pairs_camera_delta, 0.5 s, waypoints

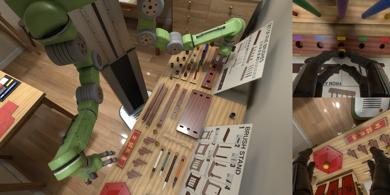R -201 314 656, 15 47 87, 78 -59 19, 126, tips 18 -74 147, 18 74 147, -18 74 147, -18 -74 147. L 483 -239 957, 14 47 87, 45 -81 36, 15, tips 18 16 146, 18 -15 147, -18 -6 143, -18 8 144. Base. Camera 866, -15 -47 -87

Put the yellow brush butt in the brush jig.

R: position x=+0 y=+0 z=+0 index index_x=+0 index_y=+0 index_z=+0 middle middle_x=+0 middle_y=+0 middle_z=+0 ring ring_x=+0 ring_y=+0 ring_z=+0 | L: position x=+0 y=+5 z=+8 rotation rx=+0.0 ry=+0.3 rz=-0.1 grip=-14 thumb thumb_x=+0 thumb_y=-4 thumb_z=-1 index index_x=+0 index_y=+6 index_z=-2 middle middle_x=+0 middle_y=-2 middle_z=+1 ring ring_x=+0 ring_y=+3 ring_z=+1 | base forward=+0 left=+0 turn_left=+0.0
